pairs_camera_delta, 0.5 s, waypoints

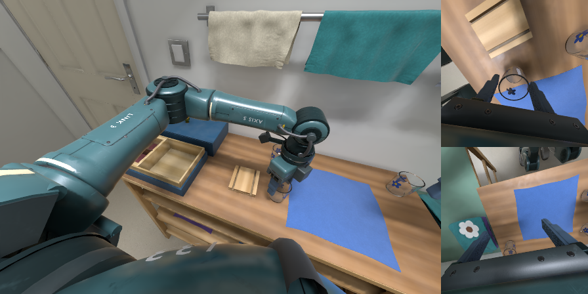R 450 95 250, 0 74 67, -93 -25 28, 110. L 177 112 435, 0 74 67, 85 -35 39, 63. Base. Head 22 42. Camera 434, 0 -74 -67

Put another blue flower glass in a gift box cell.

L: rotation rx=+0.0 ry=+0.1 rz=-0.1 grip=-10 | base forward=+0 left=+0 turn_left=+0.0
